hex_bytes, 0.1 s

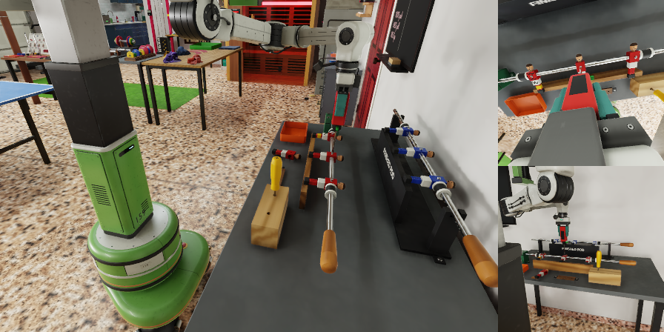R 301 292 878, 0 100 0, -27 0 -96, 46. Base. Camera 1366, 0 50 86, 100 0 0

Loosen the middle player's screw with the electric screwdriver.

8057E37A68008008009C9800800800
